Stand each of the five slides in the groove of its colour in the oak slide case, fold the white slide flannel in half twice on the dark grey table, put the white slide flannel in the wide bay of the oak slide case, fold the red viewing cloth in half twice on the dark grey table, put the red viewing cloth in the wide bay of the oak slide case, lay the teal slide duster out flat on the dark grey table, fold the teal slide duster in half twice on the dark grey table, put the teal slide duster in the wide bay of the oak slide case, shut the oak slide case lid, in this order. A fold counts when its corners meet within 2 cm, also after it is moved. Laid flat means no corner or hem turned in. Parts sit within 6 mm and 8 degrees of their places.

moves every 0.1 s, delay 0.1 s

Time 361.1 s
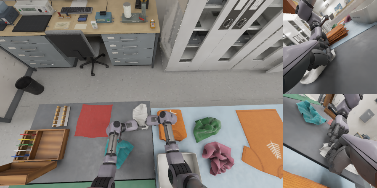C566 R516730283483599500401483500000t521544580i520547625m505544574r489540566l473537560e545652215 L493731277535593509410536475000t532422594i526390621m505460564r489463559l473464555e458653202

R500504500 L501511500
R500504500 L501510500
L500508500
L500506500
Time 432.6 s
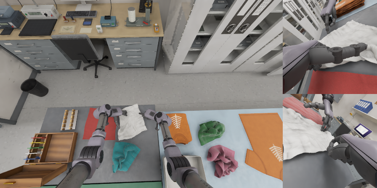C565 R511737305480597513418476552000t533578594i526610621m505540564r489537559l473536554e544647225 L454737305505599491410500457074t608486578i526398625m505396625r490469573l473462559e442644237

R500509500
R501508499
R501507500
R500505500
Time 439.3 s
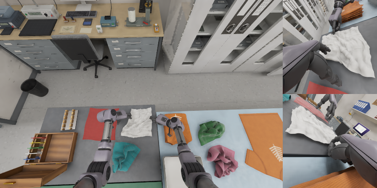C565 R534742296479597514418475552000t533578594i526610621m505540564r489537559l473536554e560649219 L465727296504599486412497453096t516511623i526396625m505395626r489460566l473462559e451648220

L506499509498497501500
L506499508498497501500
L506499508498497500500
L506500507498497500500
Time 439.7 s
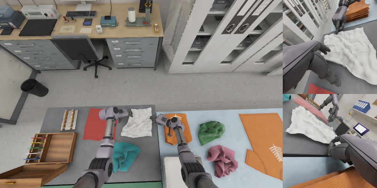C565 R534742296479597514418475552000t533578594i526610621m505540564r489537559l473536554e560649219 L468726300504599484414495449096t515511623i526396625m505395626r489460566l473462559e453647224

Ri500495502 L506499508498498500500
L506499508498498500500
L505499507498497501500
Ri500495502 L505500506499497501500
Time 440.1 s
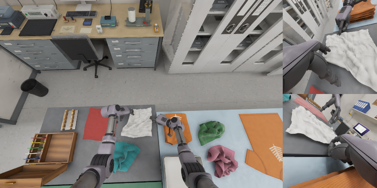C565 R534742296479597514418475552000t533578594i526610621m505540564r489537559l473536554e560649219 L470726303505598481416494446096t515511623i526396625m505395626r489460566l473462559e455646228

L505500506499498500500
L504499505499498500500
L502499505
L501500502499499500500
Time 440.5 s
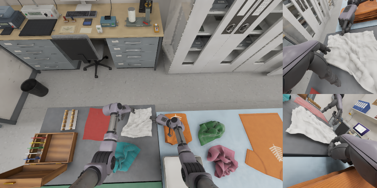C565 R534742296479597514418475552000t533578594i526610621m505540564r489537559l473536554e560649219 L472725306505598479418492443096t515511623i526396625m505395625r489460566l473462559e456645231

hold
hold
Ri500496502
hold
L500505500501500501500
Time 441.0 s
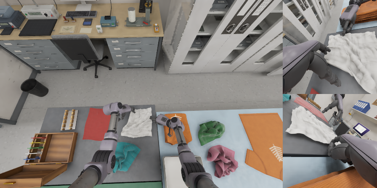C565 R534742296479597514418475552000t533578594i526610621m505540564r489537559l473536554e560649219 L473725306505597478419492442096t515511623i526396625m505395626r489460566l473462559e456645232

L500512502502501502500
L501516503503501503500
L500517503504500503500
L500515501504500502500
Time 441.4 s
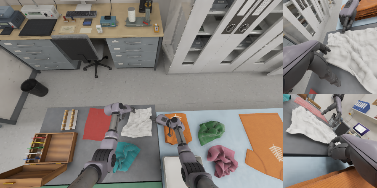C565 R534742296479597514418475552000t533578594i526610622m505540564r489537559l473536554e560649219 L473730307503598480419491443096t515511623i526396625m505395626r489460566l473462559e457644234

L500511500
L500507500
Ri500495501 L500506500
L497504501
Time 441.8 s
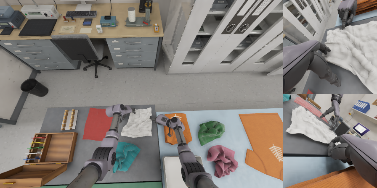C565 R534742296479597514418475552000t533578594i526610622m505540564r489537559l473536554e560649219 L473735307501599484419491442096t515511623i526396625m505395625r489460566l473462559e457643236

L492501501
L489501500
L489501500
L489501501
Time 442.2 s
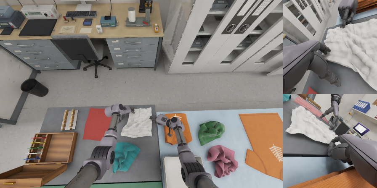C565 R534742296479597514418475552000t533578594i526610621m505540564r489537559l473536554e560649219 L470735308501599484419492442096t515511623i526396625m505394625r489460566l473462559e455643237

L489501501
L489501501
Ri500495502 L489501501m500502500
L488501501
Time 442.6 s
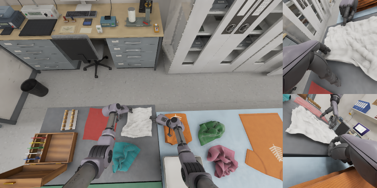C565 R534742296479597514418475552000t533578594i526610621m505540564r489537559l473536554e560649219 L466735309501599484419492442096t515511623i526396625m505394625r489460566l473462559e452643238

L489501501
L491501501
Ri500494502 Lm500501501
hold
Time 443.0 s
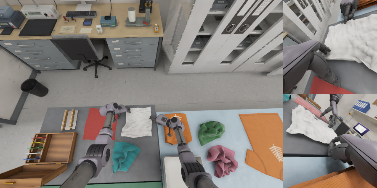C565 R534742296479597514418475552000t533578594i526610621m505540564r489537559l473536554e560649219 L461736310501599484419492442096t515511623i526396625m505395625r489460566l473462559e449643239

hold
L500501499
L500501499498500499500
L499501500495499497500
L497501501492499496500
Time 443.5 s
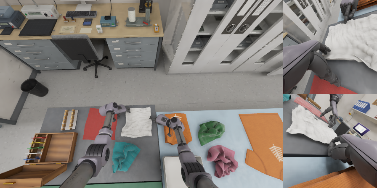C565 R534742296479597514418475552000t533578594i526610621m505540564r489537559l473536554e560649219 L461735310502599484419492443096t515511623i526396625m505395625r489460566l473462559e449642240

L494500501491500495500
L491500500493500496500
L491500500
Ri500495502 L493499500m500502500
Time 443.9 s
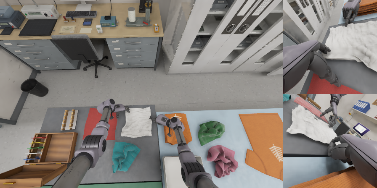C565 R534742296479597514418475552000t533578594i526610621m505540564r489537559l473536554e560649219 L459735310509596474418492443096t515511623i526396625m505394625r489460566l473462559e445637250

L494498500
L493498500
L492498500m500499500
L492498500
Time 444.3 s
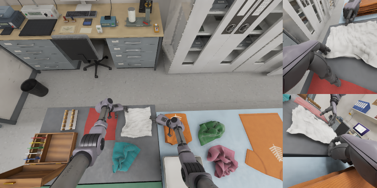C565 R534742296479597514418475552000t533578594i526610621m505540564r489537559l473536554e560649219 L456734310509596473418492443096t515511623i526396625m505396625r489460566l473462559e443637250

L492499500
L491499500
L491499500
L493500500
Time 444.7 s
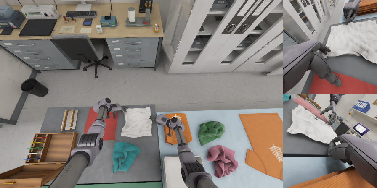C565 R534742296479597514418475552000t533578594i526610621m505540564r489537559l473536554e560649219 L452734310509596473418491443096t515511623i526396625m505395625r489460566l473462559e441637250

hold
hold
hold
hold
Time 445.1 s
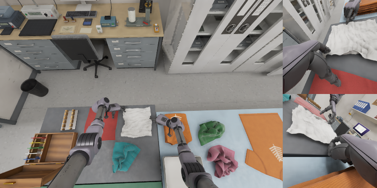C565 R534742296479597514418475552000t533578594i526610621m505540564r489537559l473536554e560649219 L451734310509596473418491443096t515511623i526396625m505395625r489460566l473462559e440636251

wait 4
L503501497502495502500
L506501494505490504500
L508503490505489504500
L508503494505489504500
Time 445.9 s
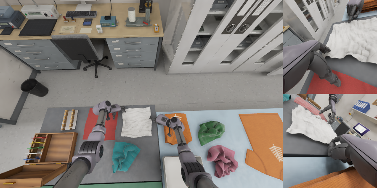C565 R534742296479597514418475552000t533578594i526610621m505540564r489537559l473536554e560649219 L452734309508597477424491435096t515511623i526396625m505395625r489460566l473462559e442641242

L506503497505490504500
L505504496504491504500
L503503499502493503500
L503502503501494502500
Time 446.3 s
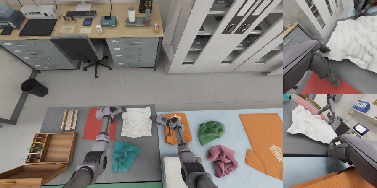C565 R534742296479597514418475552000t533578594i526610621m505540564r489537559l473536554e560649219 L454735308505599484434491426096t515511623i526396625m505395625r489460566l473462559e446646231

L503502504501495501500
L503501504501496501500
L503501504500496501500
L503501505500496501500
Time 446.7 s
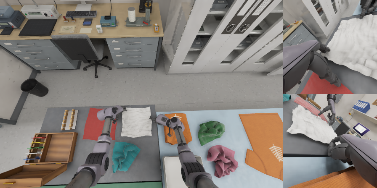C565 R534742296479597514418475552000t533578594i526610621m505540564r489537559l473536554e560649219 L456736310505599487441492420096t515511623i526396625m505396625r489460566l473462559e448646229

L503501505500496501500m500499500
L502501504500496501500
L501497503500497501500
L501493500
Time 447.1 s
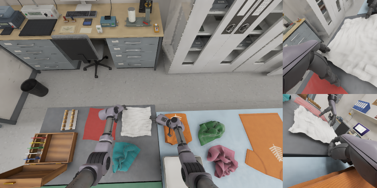C565 R534742296479597514418475552000t533578594i526610621m505540564r489537559l473536554e560649219 L457735312505599487446492416096t515511623i526396625m505395625r489460566l473462559e450646230

L501486494
L500481486
L498480476
L498482468
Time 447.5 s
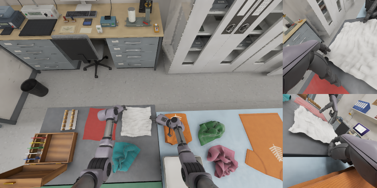C565 R534742296479597514418475552000t533578594i526610621m505540564r489537559l473536554e560649219 L457729308504599488446492416096t515511623i526396625m505395625r489460566l473462559e451647224

L498486461
L498490462
L499495476
hold
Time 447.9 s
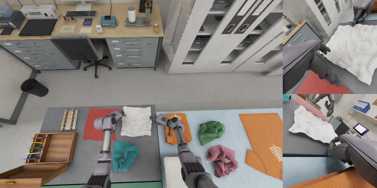C565 R534742296479597514418475552000t533578594i526610621m505540564r489537559l473536554e560649219 L456723293504599488446492416096t515511623i526396625m505395625r489460566l473462559e453650206

L500500500
hold
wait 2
Rt500498502i500499500
Rt499485515i500499501m500499512
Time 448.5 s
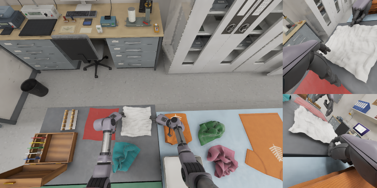C565 R534742296479597514418475552000t533578594i526610621m505540564r489537559l473536554e560649219 L456723292504599487446491416096t515511623i526396625m505395625r489460566l473462559e453650204

Rt493453531i500497503m500510540r500501502l500500501
Rt488427527i499494503m500541556r500502504l500501503 L500500500
Rt486426515i499494503m500564544r500501504l500501504
Rt489434512m500554519r500501504l500501504
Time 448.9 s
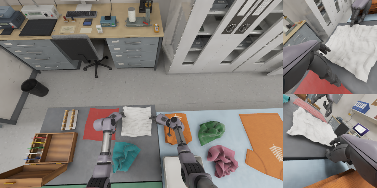C565 R532741297477596514419474552014t531556615i526607624m505563617r489539562l473537556e560649218 L456723293504599487446491416096t515511623i526396625m505395625r489460566l473462559e453650204

Rt487433506m500532502r500501503
Rt485426501m500511499
Rt482415494m500503500r500501501
Rt480413490
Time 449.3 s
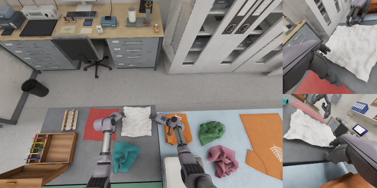C565 R531739297476596513419473552043t529548619i526606624m505607625r489540565l473537559e560649217 L456723293504599487446491416096t515511623i526396625m505395625r489460566l473462559e453650204

Rt480417490
Rt479416487 B500501500
Rt478419488 B500510500
Rt477420487 B501521501
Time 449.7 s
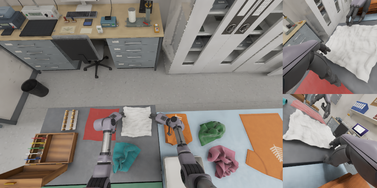C565 R531742297477596513419473553051t525541620i526606624m505607625r489540566l473537559e559653216 L455727292504599487446492417096t515511623i526396625m505395625r489460566l473462559e452653204

Rt478423488 B501525501
R495503497500500501500t478437491i499487501m500486500 L498500498 B500493500
hold
Rt489460488
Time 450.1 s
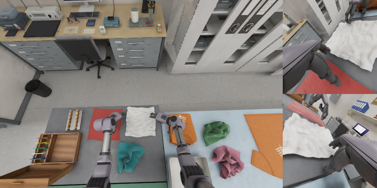C565 R529736297476596512420473554079t509503625i525597626m505598626r489540566l473537559e558652213 L454725291503599487446491416096t515511623i526396625m505395625r489460566l473462559e452652202

Rt495474490i500498500 L500500498
Rm500499500
Rt510504503
Rt511509506
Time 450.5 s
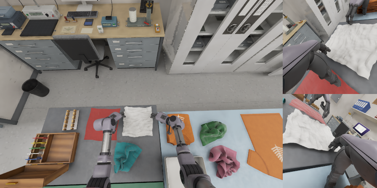C565 R532740298479597513419476553096t497475614i525593626m505593625r489540566l473537559e558653215 L456726292504599487446492417096t515511623i526396625m505395625r489460566l473462559e452653204

Rt514510505
Rt515515506
Rt517515506
R498501498500500500500t517515505
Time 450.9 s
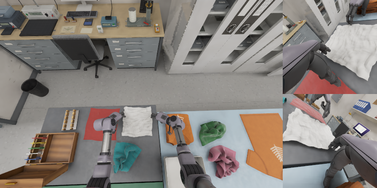C565 R533740298480597513418476552094t503483616i525593626m505593625r489540566l473537559e558653215 L456727292504599487446492417096t515511623i526396625m505395625r489460566l473462559e452653204

Rt518510503
Rt513503500
R498503498t509499499
Rt506500497
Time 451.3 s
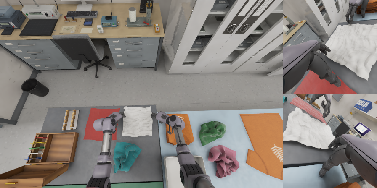C565 R533739299482597513418478552082t519496623i525593626m505593625r489540566l473537559e557653215 L456727292504599487446492417096t515511623i526396625m505395625r489460566l473462559e452653204

Rt503500496
Rt501504497
R496504496t497507503i500499500m500498500 Lt500495501i500504501m500502500
R495499496t496512505i500495500m500494500 L500500500500498499500t500491501i499508501m500506500
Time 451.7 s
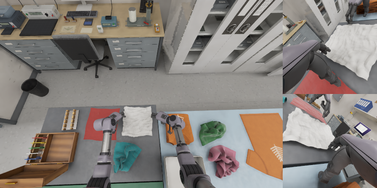C565 R533739299482598512418478552086t520492619i525593626m505592625r489540566l473537559e557653215 L456727292504599487446492417096t515511623i526396625m505395625r489460566l473462559e452653204

R495494497t496515505i499492500m500491500 L502501500500497498500t500489500i499510500m500509500
R495489499t498516503i499490500m500490500 L504501501500496497500t500489500i499510500m500510500
R497486501500501502500t499512501i499490500m500490500 L505501502500495497500t500490500i499510500m500510500
R498490499499504502500t500509500i500496500m500495500 L505501503501495497500t500490500i499510500m500511500
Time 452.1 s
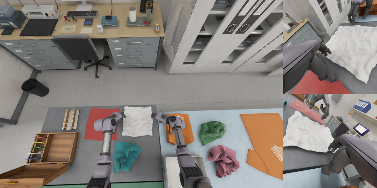C565 R532735298480597513418477553059t515508625i524583626m505582625r489540566l473537559e557653213 L457727292508599487449493414074t515497624i525409626m505406625r489460566l473462559e452653204

R499495499497506502500t500508500i500496500m500496500 L505501502501495496500t500489500i499510500m500511500
R498497499496508503500t500501499i500496499m500497499 L506502502500494496500t500490500i499510500m500511500
R498496500496509504500t500498500i500499500m500499500 L506502503500494496500t500497500i500505500m500505500
R498497499495510503500t500501500i500499500m500499500 L506501502500494496500t500498500i500503500m500505500
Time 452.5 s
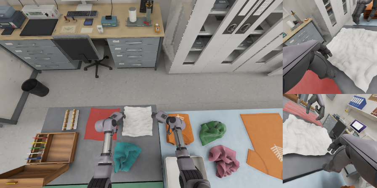C565 R531733298478597510425476562046t515515624i523577625m505576625r489540566l473537559e556653210 L460727294514598489457496410048t515484624i523422626m505420625r489460566l473462559e453653203

R498497499494511503500t500506500i500498500m500498500 L506501501501494496500t500499500i500502500m500502500
R497496500494512504500t500501500i500499500m500499500 L506502502501494496500t500501500i500501500m500501500
R498497499494512504500t500501500 L506502503500494496500t500498500m500502500
R497498499494512504500m500501500 L506502503500493495500t500492499i500504499m500504499r500500499
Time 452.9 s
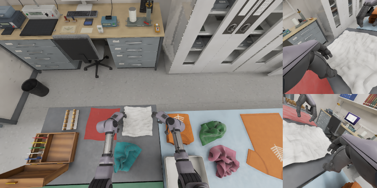C565 R530731297474596506437478575043t515517625i523576625m505575625r489540566l473537559e554653207 L463728294521597491465499407046t515484624i523424626m505422625r489460566l473462559e454653202

R496498499494513504500 L506501503501493495500t499500500i500500499m500501500
R496499499494513504500 L507502501500494496500t500501500i500499500r500500501
R497499498494512504500 L507502502500494496500m500499500r500500501
R497499499494512504500 L506501502501494496500
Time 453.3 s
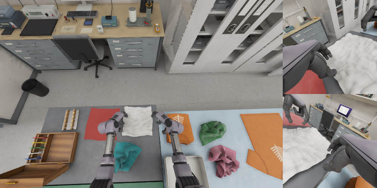C565 R528730296468595502454483587044t515517625i523576625m505576625r489540566l473537559e551653204 L466728296528596493474501403043t515482624i523424625m505424625r489460566l473462559e455653202

R496500499494512504500 L505501502501494496500
R496500498494511503500 L505502502500494496500
R496500499494511503500 L506501502500495496500
R496500499495510503500 L505501502500495497500
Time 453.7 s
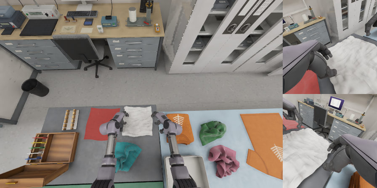C565 R526730296463593500471489595044t515517625i523576625m505576625r489540566l473537559e547653202 L469729297535594497483503402043t515482624i523424625m505424625r489460566l473462559e456653202

R497500499495509503500 L504501501500495497500
R497500499496508503500 L505501501500496497500
R497500500497507502500 L504501502501497498500
hold
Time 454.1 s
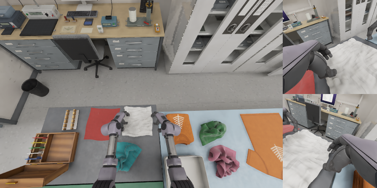C565 R525730295459591499484494599044t515517625i523576625m505576625r489540566l473537559e544652200 L471729297539592499489504401043t515482624i523424625m505424625r489460566l473462559e458652201

hold
hold
B500502500
B499508500
B498516501
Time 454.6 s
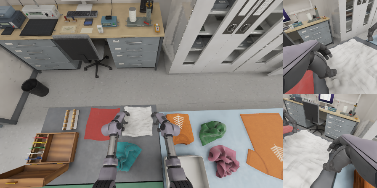C565 R525730295459591499486495599044t515517625i523576625m505576625r489540566l473537559e543652200 L471729298539592500490505401043t515482624i523424625m505424625r489460566l473462559e458652201

R498500499 B498517501
hold
hold
hold
